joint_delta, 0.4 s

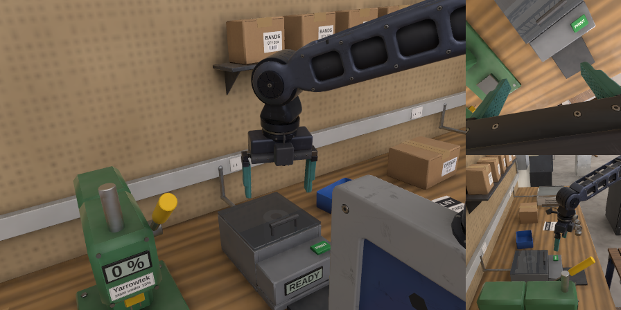R joints -85 27 33 84 -20 67 54, -90 661 1187, 2 13 -99, 93 -38 -3, 110. Camera -429 153 1508, 40 84 -37, 88 -46 -8

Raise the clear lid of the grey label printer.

R552554523502456432296500
